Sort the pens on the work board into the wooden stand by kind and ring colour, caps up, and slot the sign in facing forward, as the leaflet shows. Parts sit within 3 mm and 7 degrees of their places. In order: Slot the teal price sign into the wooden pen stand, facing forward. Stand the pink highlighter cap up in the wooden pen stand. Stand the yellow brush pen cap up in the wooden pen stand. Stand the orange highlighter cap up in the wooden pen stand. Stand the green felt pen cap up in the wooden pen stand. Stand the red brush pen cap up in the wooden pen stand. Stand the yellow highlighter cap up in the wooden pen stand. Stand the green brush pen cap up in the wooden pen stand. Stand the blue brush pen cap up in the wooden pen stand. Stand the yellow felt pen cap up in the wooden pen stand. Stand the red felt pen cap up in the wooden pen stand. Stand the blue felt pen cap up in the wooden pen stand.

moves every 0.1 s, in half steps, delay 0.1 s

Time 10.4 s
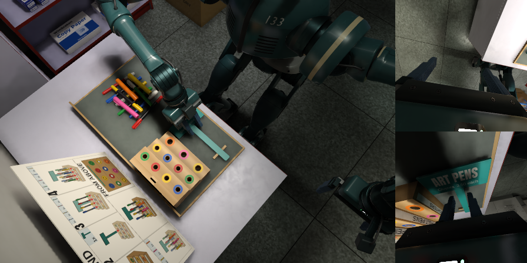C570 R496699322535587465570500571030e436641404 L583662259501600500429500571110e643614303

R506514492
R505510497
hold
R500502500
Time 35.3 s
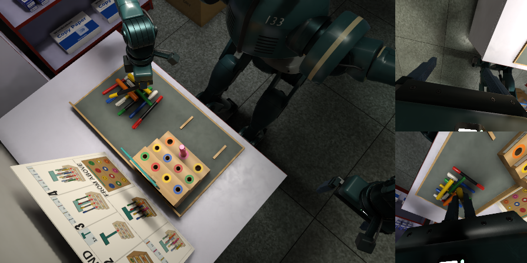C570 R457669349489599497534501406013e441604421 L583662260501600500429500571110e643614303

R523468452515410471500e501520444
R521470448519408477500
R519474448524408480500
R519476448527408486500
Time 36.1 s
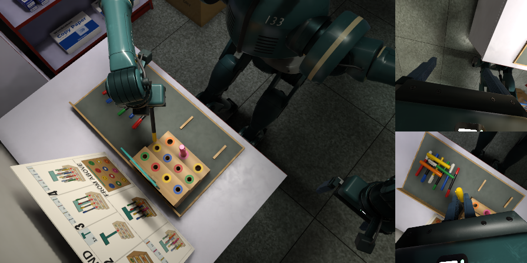C570 R467657325490592538597500526013e461608381 L583663259501600500429500571110e643614303

R511480448528408513500e603500426
R509480448527408517500e595496446
R509480448524408522500e578488468
R507482447518408525500
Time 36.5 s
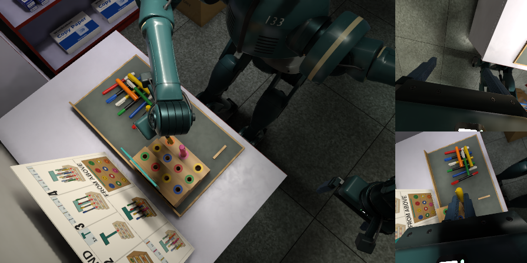C570 R469653313450579535557500582013e482608368 L583662259501600500429500571110e643614303

R507482447513410528500
R507482447509410530500
R507482447503410531500
R508480442499410530500
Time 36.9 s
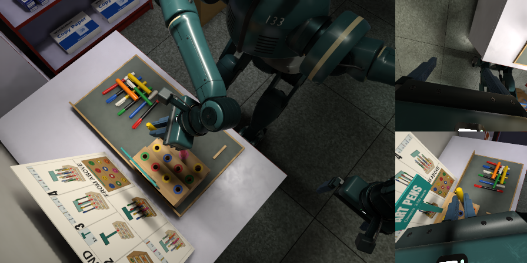C570 R471649303423564500500500600013e486600371 L583663259501600500429500571110e643614303

R511480432495412529500
R515484424491426524500
R516488420493446515500
R511496432495468509500
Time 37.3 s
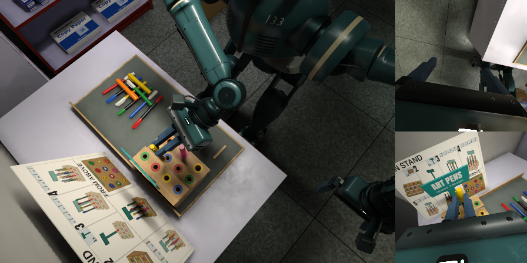C570 R474645286426549454447499585013e483595376 L583662260501600500429500571110e643614303

R507506459
R502510481497498500500e496520489
Re488518493
R498502499
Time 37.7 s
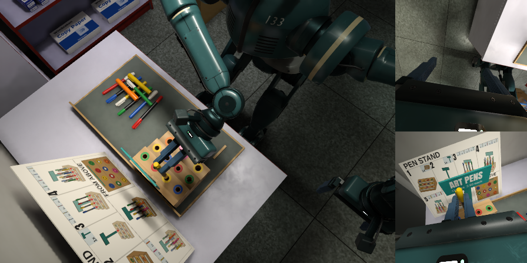C570 R475647281428547449442500582013e483599373 L583662259501600500429500571110e643614303

hold
hold
hold
hold
R500504500
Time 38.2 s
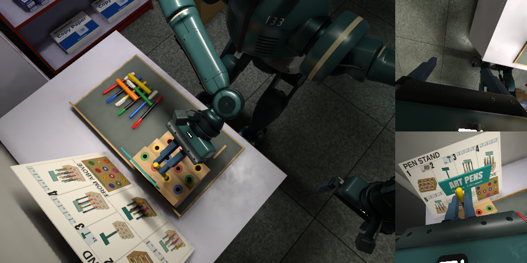C570 R475647281428547449442500582013e483599373 L583662259501600500429500571110e643614303

R502508501
R502510501
R502510501
R502510501
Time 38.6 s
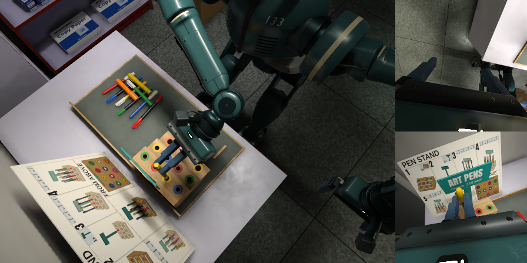C570 R475649281428547449442500582013e483600373 L583662259501600500429500571110e643614303

R500512500
R500512500
R500510500
R500510500
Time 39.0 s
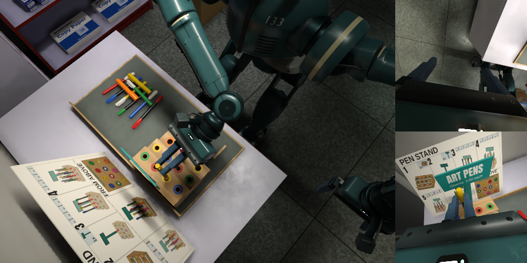C570 R476651281428547449442500582013e483601372 L583662259501600500429500571110e643614303

R500512500
R500512500
R500512500
R500512500
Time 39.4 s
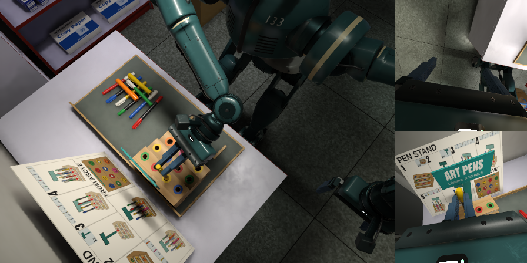C570 R475654281428547449443500582013e483602371 L583662259501600500429500571110e643614303

R500512500
R500510500e491510498
R500510500e490512497
R500512500e491510498
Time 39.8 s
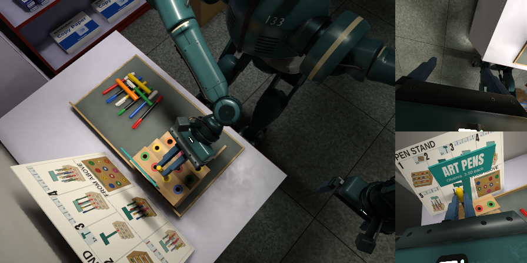C570 R475656281428547449442500582013e481604370 L583662259501600500429500571110e643614303

R500512500e494510498
R500512500e494510498
R500510500e494510498
R500510500e494510498
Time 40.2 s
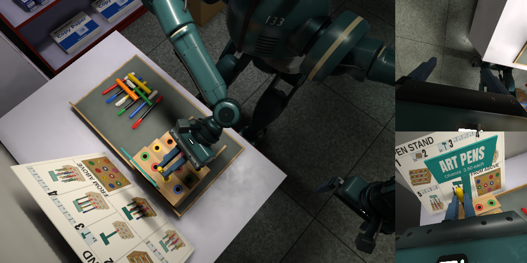C570 R475659281428547449443500582013e480606370 L583662259501600500429500571110e643614303

R500508500
hold
hold
R502500501500500500511
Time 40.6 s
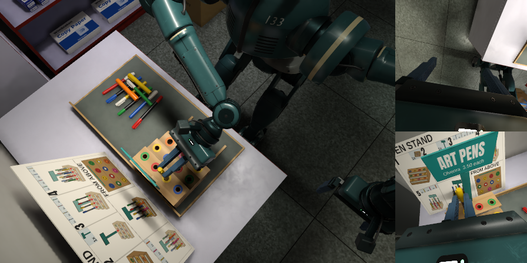C570 R475660281428547449443500582013e480607369 L583662259501600500429500571110e643614303

hold
R500500500
hold
hold
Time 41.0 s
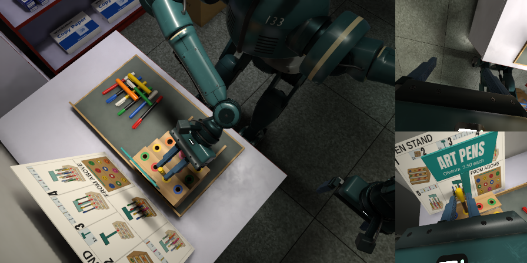C570 R475660281428547449443500582024e480607369 L583662259501600500429500571110e643614303

hold
R510494510
R518488525501502498500
R520486552508518486500
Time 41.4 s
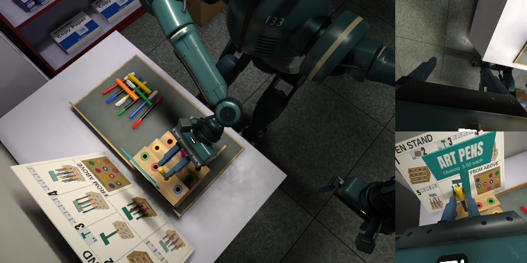C570 R478658285427549452445500583024e480606370 L583662259501600500429500571110e643614303

R516492572515538471500
R505502571518556458500
R493508559517568450500
R489512548510576449500
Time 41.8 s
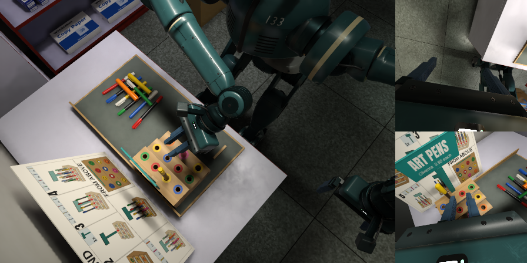C570 R478659299436576490486501599024e478606371 L583662259501600500429500571110e643614303

R487512541502580450500
R485514537495580452500
R481514536490580456500
R481514533481582459500
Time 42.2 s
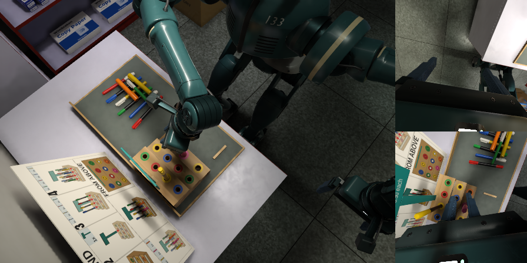C570 R475662308470594515547501588024e472612371 L583662259501600500429500571110e643614303

R481514533475582461500
R478514534468580466500
R476514532466580472500
R478514531461580479500
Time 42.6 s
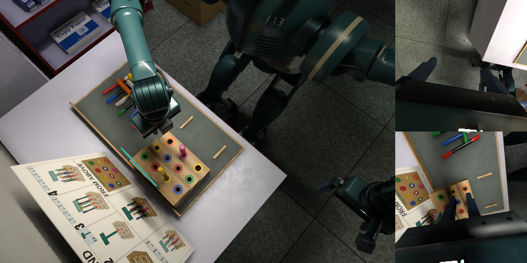C570 R470665315499600498590502544024e453615385 L583662259501600500429500571110e643614303

R476516532457582483500
R474514533456582490500
R474514533456582498500
R475516531458580504500
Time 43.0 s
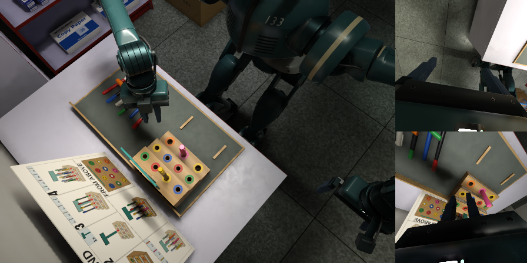C570 R464668322492593465599502483024e439616408 L583662260501600500429500571110e643614303

R475516534464580510500e493478551
R473518537473584511500e506476515
R471520539480590512500e514476486
R469520539490592510500
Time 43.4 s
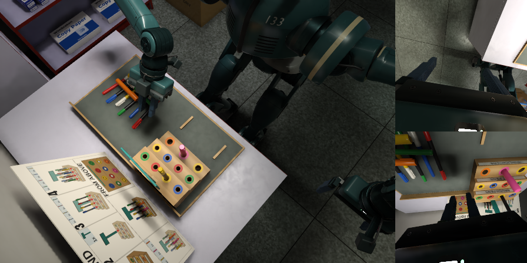C570 R458672329464584460574500433024e439611413 L583662260501600500429500571110e643614303

R469520539498594506500
R470522540502594501500
R473522543502594501500e519504451
R473520543502596501500e517508457
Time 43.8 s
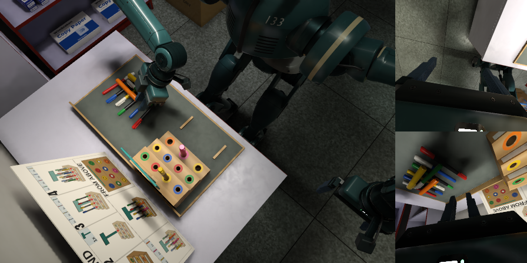C570 R452676338444583494512500401024e444611403 L583662259501600500429500571110e643614303

R473522543502594501500e509516466
R472526544500590500500e501522480
R469530547500586500500e498518490
R467536550502568501500e495508503
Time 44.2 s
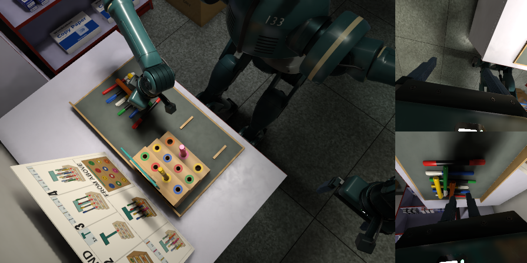C570 R444683349456583534440500420024e444615398 L583662259501600500429500571110e643614303

R468536549502546501500e489506517
R477530535500524500500
R485522519500508500500
R494510508
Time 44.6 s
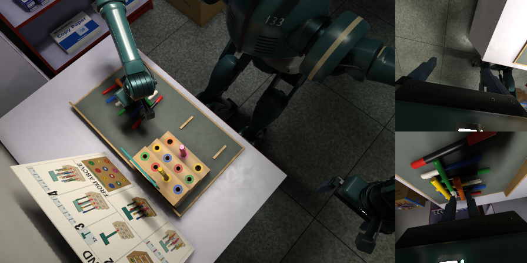C570 R440689356461583541428500431024e442617401 L583662260501600500429500571110e643614303

R497504503
hold
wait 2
R497502500
R496506502
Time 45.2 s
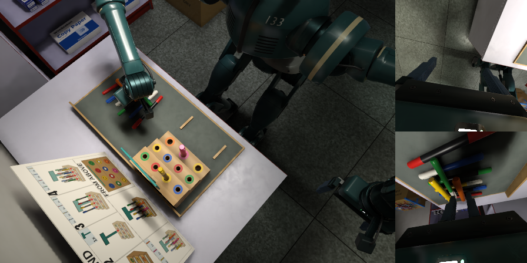C570 R439690356461583541428500430024e442617401 L583662259501600500429500571110e643614303

R495508503
R493508505498502499500
R493508505
R496510505
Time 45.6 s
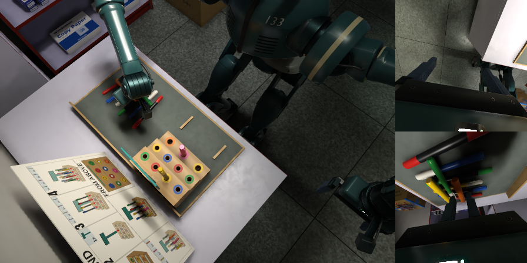C570 R438691357462583540427500431024e441618402 L583662259501600500429500571110e643614303

R496510505
R496510505
R496510505
R495508503
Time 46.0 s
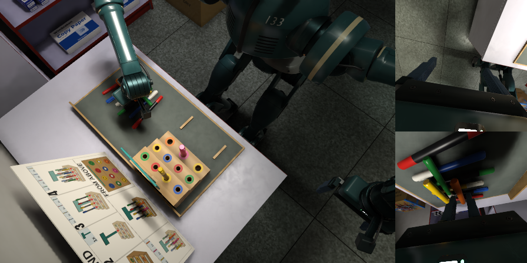C570 R437694358462583540427500431024e440619403 L583662259501600500429500571110e643614303

R495508503
R496510505
R496510505
R496508505
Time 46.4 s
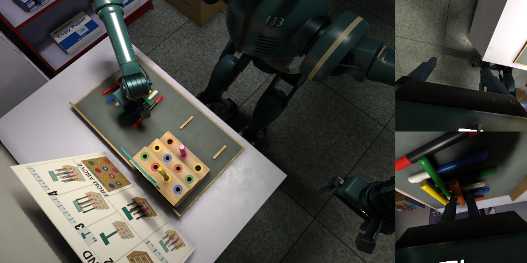C570 R436696359462583540428500431024e440620403 L583662259501600500429500571110e643614303

R496508505
R496510505
R496508502
hold
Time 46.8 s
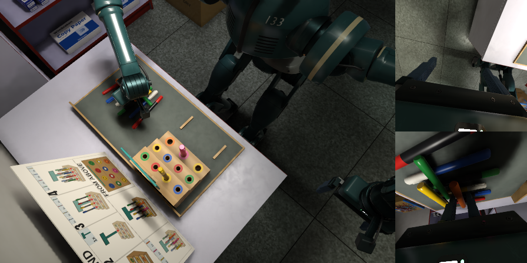C570 R435698360462583540428500431024e439621404 L583662259501600500429500571110e643614303

R499500502
hold
R500500500500500500476
hold
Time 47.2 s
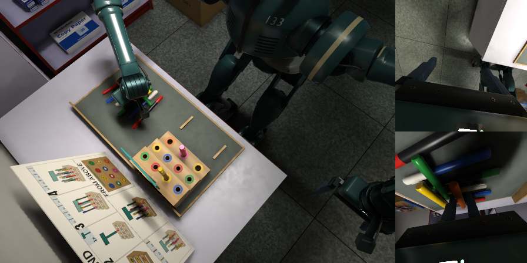C570 R435698360462583540428500431017e439621404 L583662259501600500429500571110e643614303

hold
hold
hold
R501490498
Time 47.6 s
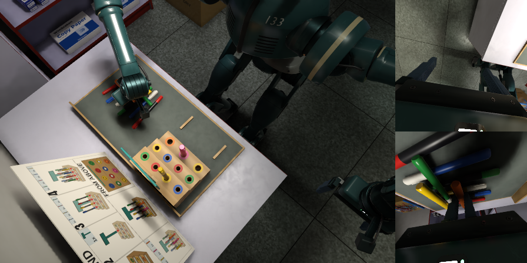C570 R435698360462583540427500431014e439621404 L583662259501600500429500571110e643614303

R501474498
R508456491495484496500
R516440477490462490500
R521442471488440483500
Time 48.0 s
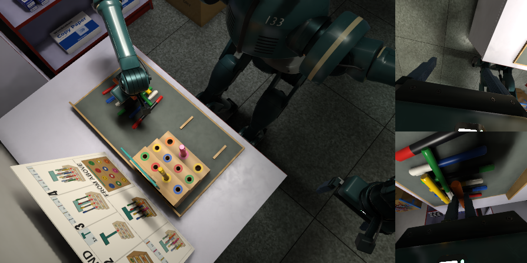C570 R437689357460586532438500422014e439616408 L583662259501600500429500571110e643614303

R520458469487424474500
R520470469488416470500e487492561
R521478471492414468500
R521482471498414468500
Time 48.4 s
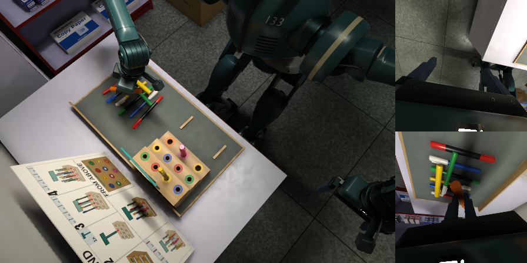C570 R442680350472596499504501400014e437614420 L583662260501600500429500571110e643614303

R521484471504414470500
R522484469508414471500
R524484470513412472500
R525486472519412474500
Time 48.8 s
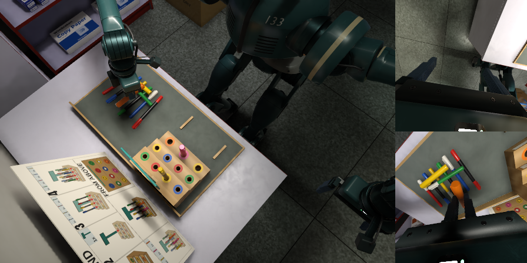C570 R447677344493600496558500419014e435618420 L583662260501600500429500571110e643614303

R525488472523412478500e513506436
R527490470525412482500e522502422
R525490472527412486500
R524490473529412493500
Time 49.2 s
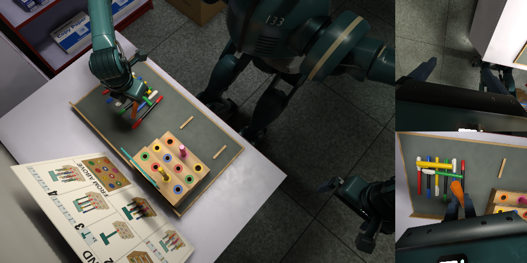C570 R452675338505599516596500473014e440620404 L583662259501600500429500571110e643614303

R527492473530412498500e552486413
R527492473530414504500e565466419
R524490473529414508500e575454427
R523490475527412511500e573456441
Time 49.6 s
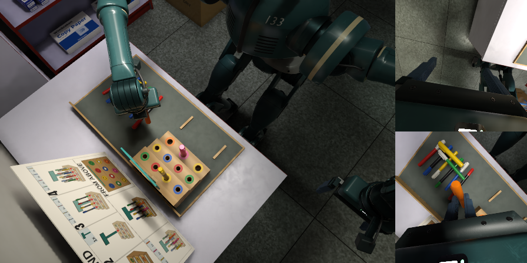C570 R459672331480591537589500546014e454614385 L583662259501600500429500571110e643614303

R523492475526412516500e562472455
R520492475522414520500e549480468
R521492474518414525500
R521494474513412528500
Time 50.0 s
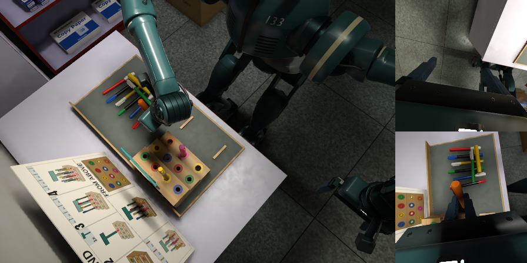C570 R463671326447580529548500587014e465608378 L583662259501600500429500571110e643614303

R523494472510412529500
R524494470505416529500
R524496468499420527500
R530498463497430523500
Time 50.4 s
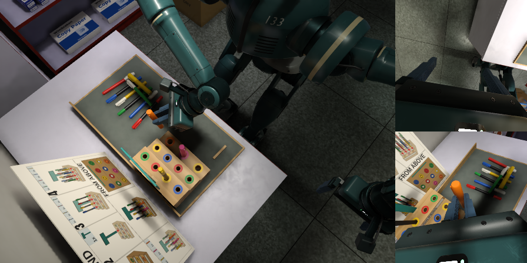C570 R470670318423562483478500598014e470601379 L583662259501600500429500571110e643614303

R535502456496446517500e508498496
R530508463497466510500
R518514478497486503500
R508512491
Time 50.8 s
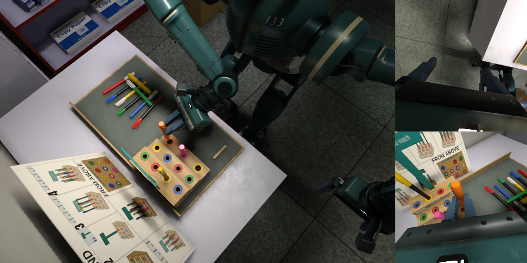C570 R475671311425556465458500591014e472602377 L583662259501600500429500571110e643614303

R503506497500500500500
R500504500
hold
R500500500
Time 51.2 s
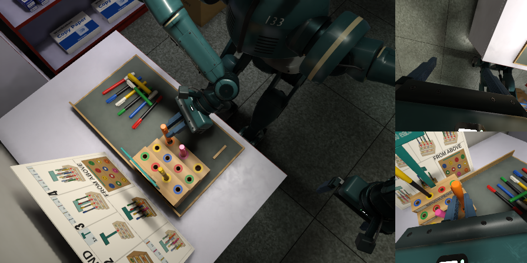C570 R475672311425556465458499591014e472602377 L583662259501600500429500571110e643614303

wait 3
R500504500
R500508500
R501510498
R501510498
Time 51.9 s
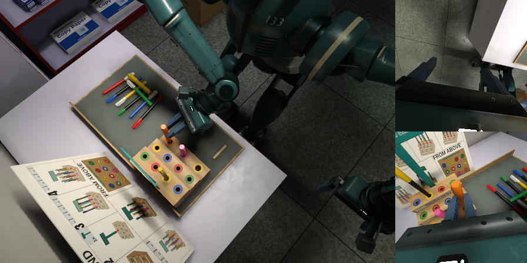C570 R475673311425556465458500591014e472603376 L583662259501600500429500571110e643614303

R502512501
R500512500
R500512500
R500510500
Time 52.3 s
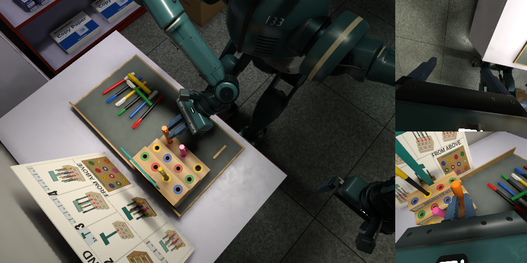C570 R475676311425556465458499591014e472605375 L583662259501600500429500571110e643614303

R500510500
R500512500
R500512500
R500510500
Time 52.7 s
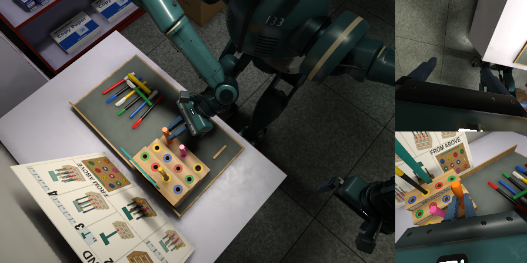C570 R475678311425556465458499591014e472606374 L583662259501600500429500571110e643614303

R500510500
R500512500
R500512500
R500512500
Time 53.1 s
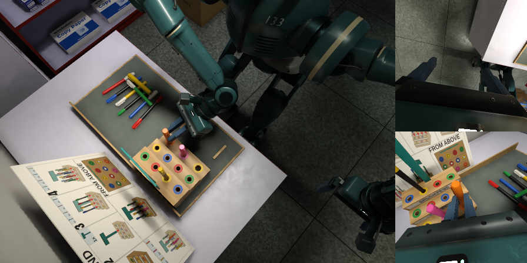C570 R475681311425556465458499591014e473607373 L583662259501600500429500571110e643614303

R500510500
R500510500
R500512500
R500512500
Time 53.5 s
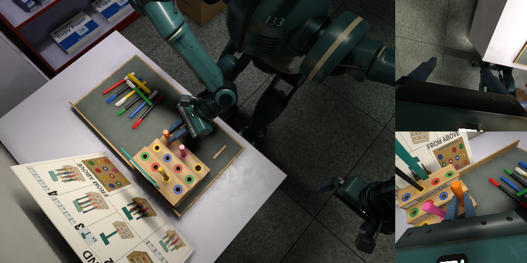C570 R475683311425556465458499591014e473609372 L583662259501600500429500571110e643614303

R500510500
R500506500
hold
hold
